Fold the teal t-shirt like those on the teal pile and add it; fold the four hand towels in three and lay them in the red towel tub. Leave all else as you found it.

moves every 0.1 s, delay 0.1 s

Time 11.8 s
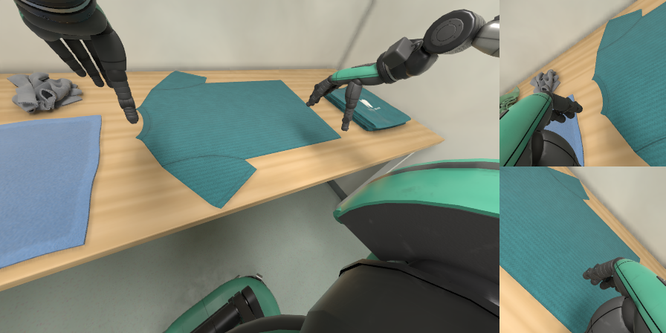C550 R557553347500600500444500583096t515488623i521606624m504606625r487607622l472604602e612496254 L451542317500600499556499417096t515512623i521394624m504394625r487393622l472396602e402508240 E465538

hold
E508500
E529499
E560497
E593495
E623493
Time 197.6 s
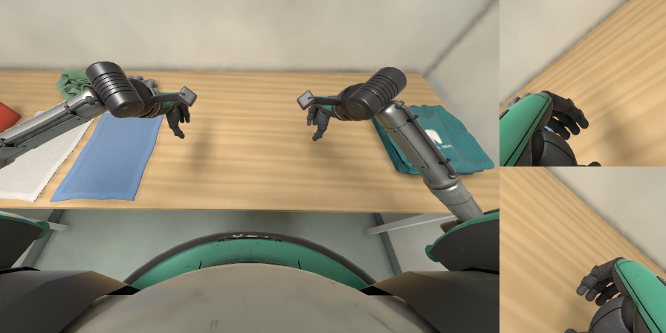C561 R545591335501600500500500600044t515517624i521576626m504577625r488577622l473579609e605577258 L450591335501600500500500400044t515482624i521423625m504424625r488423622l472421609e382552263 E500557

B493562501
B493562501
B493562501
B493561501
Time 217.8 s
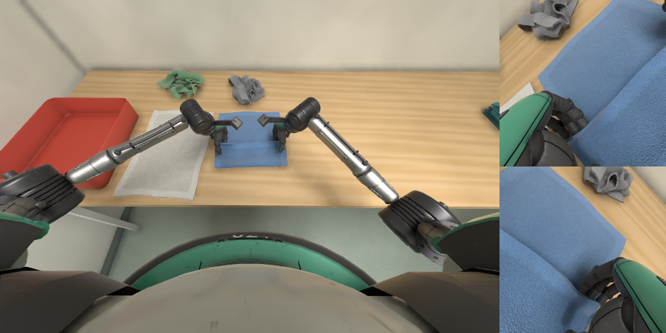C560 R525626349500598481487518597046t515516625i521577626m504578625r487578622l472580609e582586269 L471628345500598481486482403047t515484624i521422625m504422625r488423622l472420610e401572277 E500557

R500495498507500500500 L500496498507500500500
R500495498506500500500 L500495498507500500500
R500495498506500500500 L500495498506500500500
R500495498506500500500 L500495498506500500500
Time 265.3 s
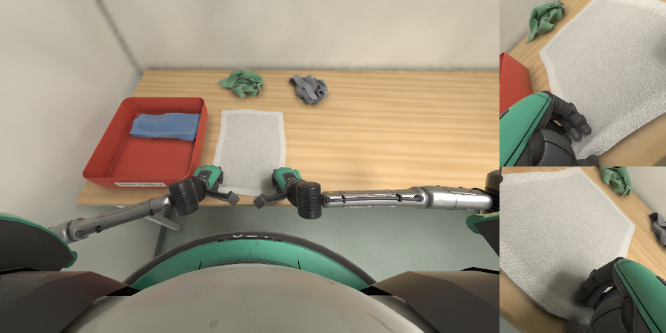C561 R521633305500600501486499599023t515528625i521566626m504566625r488565622l473571610e608561270 L470634306500600501486501401025t515474624i521434626m504434625r488435621l472431609e387574250 E500557

R500503502t500504500i500494500m500496500r500495500l500495500e498498504 L500502503t500496500i500507499m500504500r500505500l500506500
R500503502t500505500i500493500m500496501r500495500l500494500 L500502503t500496500i500505500m500504500r500505500l500506500
R500503502t500505500i500493500m500496501r500495500l500494500 L500502502t500496500i500505500m500504501r500505500l500506500
R500503502t499505499i500493499m500496500r500495500l500494500 L500502502t500495500i500505500m500504501r500505500l500506500
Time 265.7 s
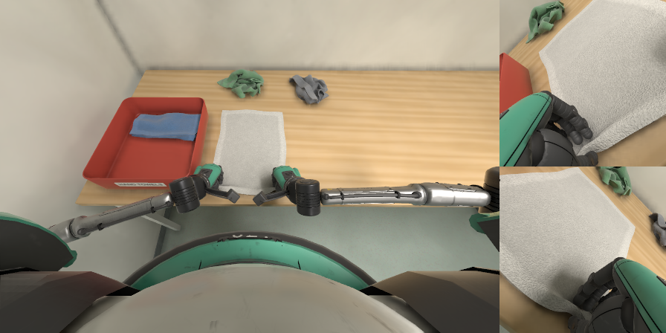C560 R521633307500600501486499599012t516533625i521559626m504560625r488559622l472565610e607561272 L470634308500600501486501401014t515469624i521441625m504440625r488441622l472439609e388575250 E500557

R500503502t499505500i500492499m500495500r500495500l500494500 L500502503t499495500i500505500m500504501r500505500l501506500
R500503502t500506500i500492499m500495500r500494500l500494500 L500502503t499495500i500506500m500505500r500505500l501506500
R500503502t500504499i500498499m500495500r500494500l500494500 L500502502t500494500i500506500m500505500r500505500l500506500
Rt500502499i500500499m500495500r500494499l500494500 L500503501t500493499i500506499m500505500r500505500l500505500
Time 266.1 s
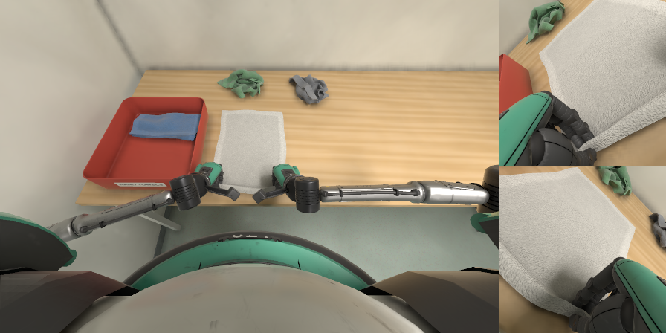C560 R521633308500600501486499599004t515535626i521553626m504555626r487553622l472557610e607561272 L470634309500600501486501401005t515466625i521446626m504445625r488447622l472446610e388575251 E500557

Ri500501499m500494499l500494499 Lt500495499i500506498m500505500r500504500
Rt500507498i500499499m500499499l501495499 L500503500t500496499i500503499m500506500
Rt500512497i500495498m500499499 Lt500492498i499504499m500501499
Rt501517496i500493498m500499499r500499500 Lt501487496i499506498m500502498
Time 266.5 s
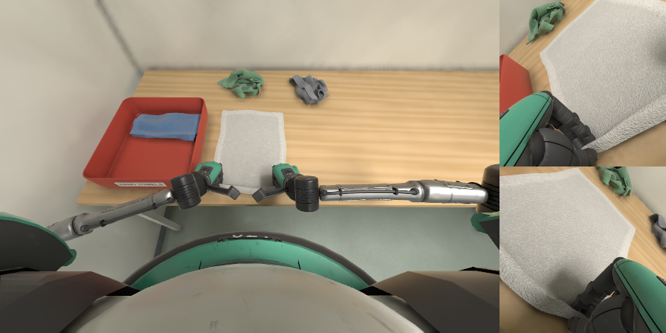C560 R521633309500600501486499599004t515532626i521551626m504552625r487548622l472550609e607561272 L470634310500600501486501401002t515466626i522448626m504449626r488453622l472451610e388575251 E500557

Rt501519495i499492497m500497499 Lt501482495i499509497m500503498
Lt501482494m500504498
hold
hold
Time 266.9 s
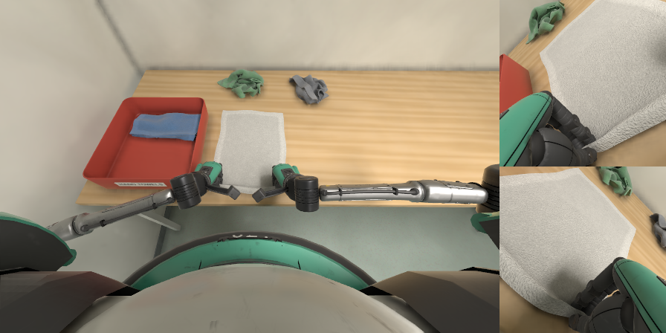C560 R521633309500600500486500599002t515535626i521552626m504553625r487548622l473549609e607561272 L470634310500600500486500401001t515465626i522449626m504449625r488453622l472451610e388575251 E500557

R501501501 L500500501
R501498502 L500497502
R501493504 L500493504
R501489506 L500489505
R500487506 L500487505
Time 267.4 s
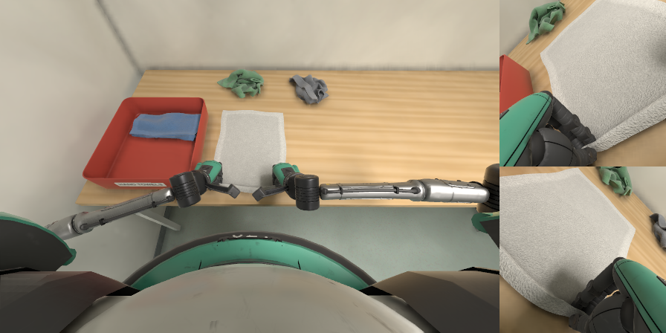C561 R521631309500600500486500599002t515535626i521552626m504553626r487547622l473549609e607560272 L470633310500600500486500401001t515465625i522449626m504449625r488453622l472451610e388575252 E500557

R500487505 L500487505
R500489504i500489496 L501489504
R500493503 L500492503
R500497502 L500496502
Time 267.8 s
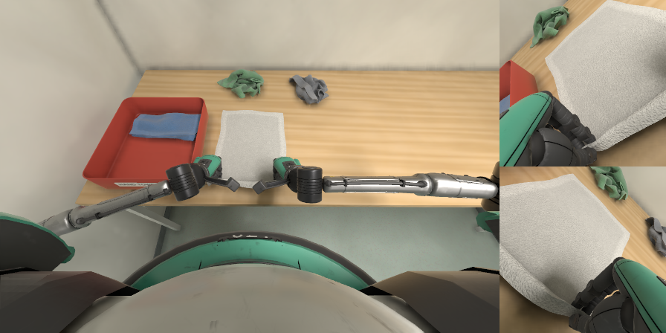C561 R521626311500600500486500599002t515535626i522552626m504553626r487547622l473549609e608558273 L471627312500600500486500401001t515465625i522449626m504449625r488453622l472451610e388574253 E500557

hold
R500499500
hold
hold
R500497501499500500500 L500497500499500500500
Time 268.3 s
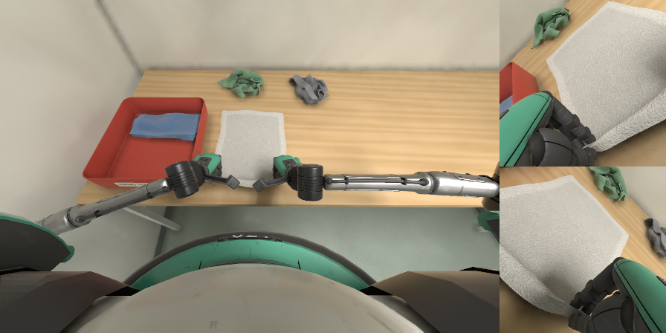C561 R521625312500600500486500599002t516535626i522552626m504553626r487547622l473549609e608558273 L470627313500600500486500401001t515465625i522449626m504449625r488453622l472451610e388574254 E500557

R500494502497500500500 L500494502497500500500
R500489507495500500500 L501489507495500500500e502497513
R501486512493500500500 L501486511493500500500
R501486518491500500500 L501485518491500500500
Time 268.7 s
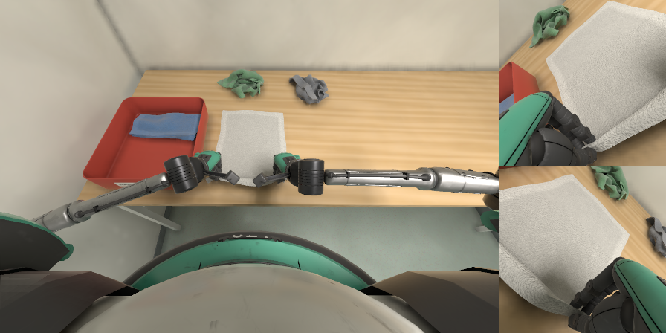C560 R521623313500600496486504599002t516535626i522552626m504553626r487547622l473549609e608556274 L471624314500600496486496401001t515465625i522449626m504449625r488453622l472451610e389573256 E500557

R502487523491500500500e496487513 L501487523491500500500
R502490527492500500500 L501490526492500500500
R502493528493500500500 L501493527492500500500
R502496528493500500500 L502496528493500500500
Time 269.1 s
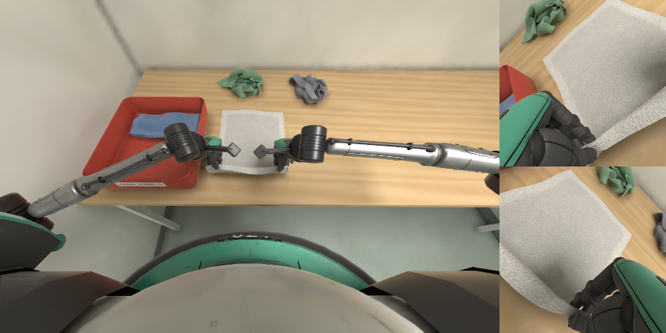C561 R522617322500598483486517598002t516535626i522551626m504553626r487547622l473549609e606551280 L471618323500598483486483403000t515465625i522449626m504449625r488453622l472451610e394573267 E500557

R502499528493500500500 L502499528494500500500
R503501529494500500500 L502502528494500500500
R502504528494500500500 L502504528493500500500
R502507527493500500500 L502506527493500500500
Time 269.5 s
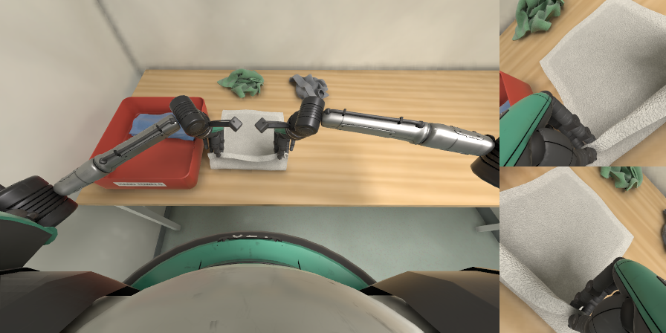C561 R523617334500596473486527595002t516534626i522551626m504553626r487547622l473549609e601550285 L472619335499596473486473405000t515465625i522449626m504449625r488453622l472451610e401574275 E500557

R502509527493500500500e485500513 L501509526494500500500
R503512525493500500500e484500513 L501512526493500500500
R503514523493501500500t501518494 L501515524493500500500
R502517518493501500500 L501517518493500500500
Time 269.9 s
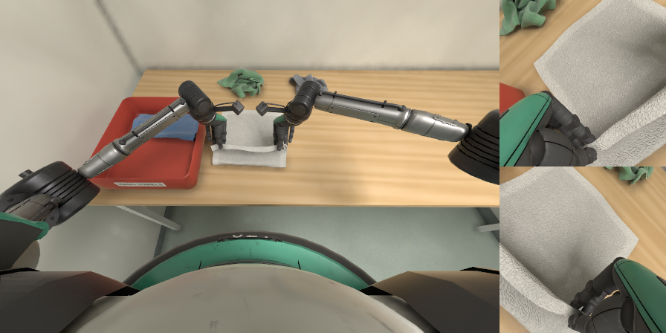C561 R524621343500593464486536592002t516534626i522551626m504553626r487547622l473549609e596551289 L473622345499593464486464408000t515465625i522450626m504450625r488453622l472451610e408574281 E500557

R501517514493500500500 L500517512493500500500
R501514507494500500500 L500513507494500500500
R501508503497500500500 L500508503
R500503500499500500500 L500504501499500500500
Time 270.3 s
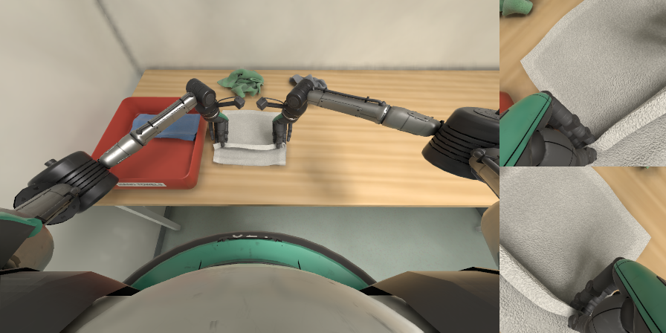C561 R524628349500588453486546588002t516534626i522551626m504553626r487547622l473549609e589554293 L473629350499588453486454413000t515465625i522450626m504450625r488453622l472451610e415574285 E500557

R500501500
hold
hold
R500499500502500500500t501517494 L500499500502500500500t501483495m500502499
